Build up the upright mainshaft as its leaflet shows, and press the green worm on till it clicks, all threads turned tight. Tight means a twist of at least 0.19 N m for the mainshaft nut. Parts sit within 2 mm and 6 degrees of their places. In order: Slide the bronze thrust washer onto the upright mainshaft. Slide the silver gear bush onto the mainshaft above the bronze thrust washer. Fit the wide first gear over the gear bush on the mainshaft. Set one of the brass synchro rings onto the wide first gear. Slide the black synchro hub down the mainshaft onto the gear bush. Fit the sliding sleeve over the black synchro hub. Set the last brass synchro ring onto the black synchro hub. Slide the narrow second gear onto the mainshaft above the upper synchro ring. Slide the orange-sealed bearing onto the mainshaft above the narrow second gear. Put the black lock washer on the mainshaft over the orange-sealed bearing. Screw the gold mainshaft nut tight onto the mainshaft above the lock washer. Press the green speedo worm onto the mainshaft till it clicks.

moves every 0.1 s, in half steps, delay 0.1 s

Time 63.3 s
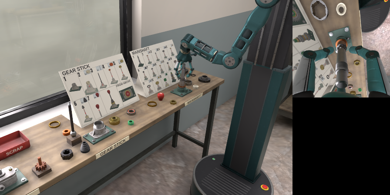C528 R565652626500600500502500400058t500463653i533519652m468518653e619612575

R508396511500504500500t500482500i516509500m484509500
R521404522500508500500t500484500i514508500m486508500
R543432545499518498500i508505500
R564466567499526498500
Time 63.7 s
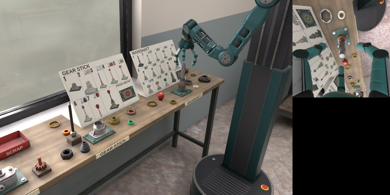C528 R568631629499600501498501400100t500442653i551530653m450529653e614609581

R571510577499530498500
R568546574500528500500
R567566568500526500500
R563572566502526499500
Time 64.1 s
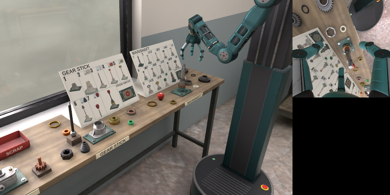C528 R582635644500600500477499403105t500439653i553531653m448530652e620609586

R561574564502526499500
R561574564502524499500
R563574566503522500500
R562572569503522500500
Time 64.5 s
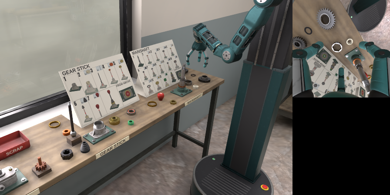C528 R596650658500600499460499408105t500439653i553531653m448530652e625609589

R561572567503522500500
R560570565503522500500
R552562554502518499500
R539546543502512499500
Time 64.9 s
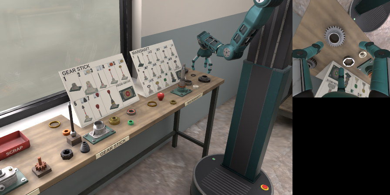C528 R609665671500600499446499416105t500439653i553531653m448530652e627606597

R523526525503506500500
R509510509
hold
hold
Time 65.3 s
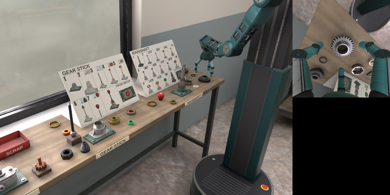C528 R613670676499600500443500418105t500439653i553531653m448530652e628605600

hold
hold
R498516497499502498500t500504500i499499500m501499500
R498532494t500507500i496498500m504498500
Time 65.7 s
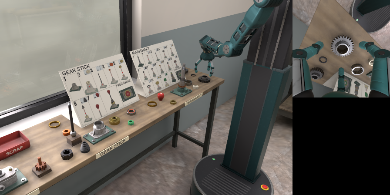C528 R613670675500600501443500418105t500439653i553531653m448530652e627605600

R500540493
R499542496t500503500i496498500m504497500
R499536498i496498500m504497500
R500524500i496498500m504497500
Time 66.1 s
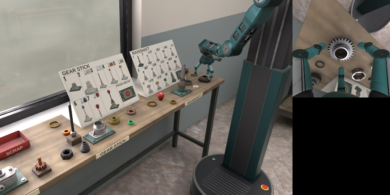C528 R613679674500600500442500419095t500445653i549528653m452528652e627604601

R500512500t500501500i496498500m504497500
R500504500t500503500i496498500m504497500
Rt500504500i496498500m504497500
Rt500504500i496498500m504497500
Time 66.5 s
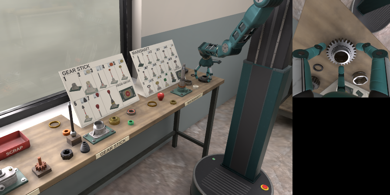C528 R613681674500600500442500419087t500447653i545526653m457525652e626604602

Rt500505500i496498500m504498500
Rt500505500i499500500m504497500
Rt500505499i494496499m506496499
Rt500516497i478488495m521488495
Rt500527493i465480487m534481487
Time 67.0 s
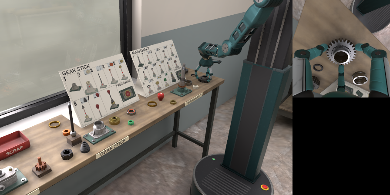C528 R613681674500600500442500419079t500452652i542524652m460523652e626604602

Rt500530491i462478485m537479484
Rt500524492m531482486
Ri465480485m533481485
Rt500526492i464479485
Rt500526491i463479484m534480484
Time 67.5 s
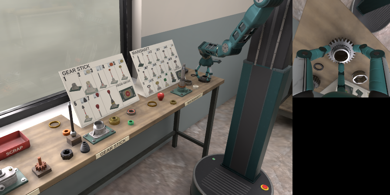C528 R612680674500600500442500418066t500459651i538522652m466520651e626604602

R500504497
R495484494499498498500
R485458486499496498500
R467428472503492500500
R454412454503486500500
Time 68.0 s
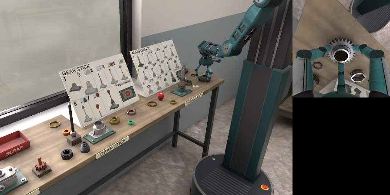C528 R610675673501600499444500417066t500459651i538522652m466520652e626607597

R448412442500482500500
R444414444500482500500
R444416444500480500500
R443416445500480500500
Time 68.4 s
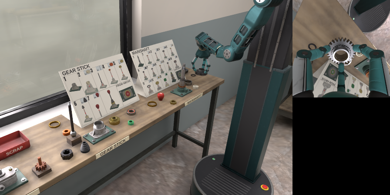C528 R599658661501600500454501411066t500459651i538522652m466520652e625610589

R444416444498480501500
R446414443498480501500
R446414443500478500500
R444416444500478500500
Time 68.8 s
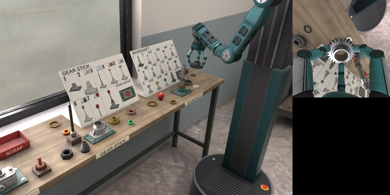C528 R588641649500600500468500405066t500459651i538522652m466520652e621609586

R443418442500478500500
R442422441498476501500
R435446434498474501500
R430476427500472500500
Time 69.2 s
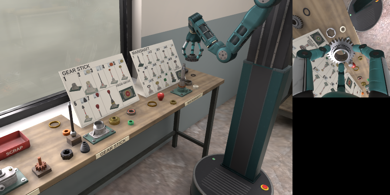C528 R576626637500600500484500401066t500459651i538522652m466520652e613607585

R443504438500476500500
R461516457500484500500
R482512479498492501500
hold
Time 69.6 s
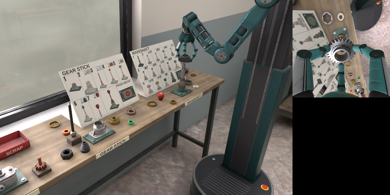C528 R565628626501600500499500400066t500459651i538522652m466520652e611608580

hold
hold
R500496500
hold
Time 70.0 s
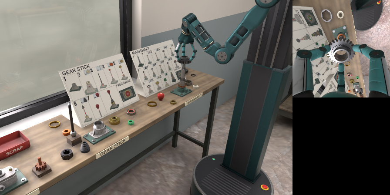C528 R565628626500600500499500400066t500459651i538522652m465520652e611608580

hold
hold
hold
hold
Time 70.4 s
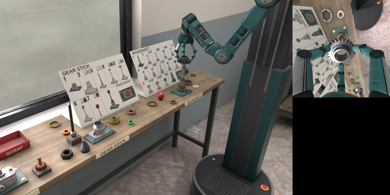C528 R565628626500600500499500400066t500459651i538522652m465520652e611608580

R500512497
R501530494
R501548494502500499500
R500558497
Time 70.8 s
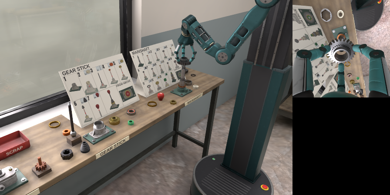C528 R565632626500600500499500400066t500459651i538522652m465520652e613609578

R502562499
R502564499
R502564499
R502562499
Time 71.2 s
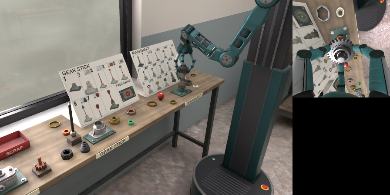C528 R565647625501600500499500400066t500459651i538522652m465520652e618612575

R502554499
R502544499
R500532500
R502524499
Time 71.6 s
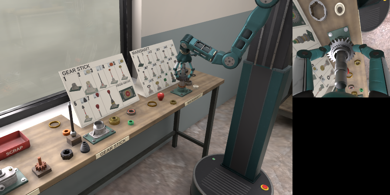C528 R565658625501600500499500400066t500459651i538522652m465520652e620612574

R502510499
R502500499
hold
hold
hold
